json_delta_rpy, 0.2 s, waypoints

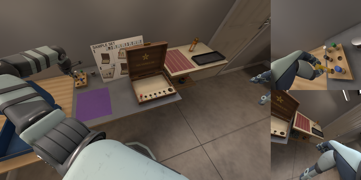R 458 -276 383, -1 0 -100, 100 0 -1, 81, tips 13 -10 103, 18 89 104, 3 90 105, -11 90 102. L 376 658 132, -1 0 -100, -20 -98 0, 10, tips 13 -27 104, 20 -50 105, 5 -50 105, -9 -33 52. Base. Head 24 55. Camera 119 31 649, 52 23 -82, 41 -91 0

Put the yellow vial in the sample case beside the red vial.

{"right": {"position": {"x": -0.2, "y": -0.2, "z": 0.1}, "rotation": {"roll": 0.1, "pitch": 0.0, "yaw": 0.0}}, "left": {"position": {"x": 7.1, "y": -36.8, "z": 27.9}, "rotation": {"roll": -0.1, "pitch": 0.0, "yaw": -5.0}, "grip": 0.00, "thumb": {"thumb_x": 2.0, "thumb_y": -16.8, "thumb_z": -6.0}, "index": {"index_x": -2.0, "index_y": 10.0, "index_z": -3.0}, "middle": {"middle_x": -0.3, "middle_y": 7.2, "middle_z": -3.2}, "ring": {"ring_x": 0.0, "ring_y": 0.0, "ring_z": -2.0}}}
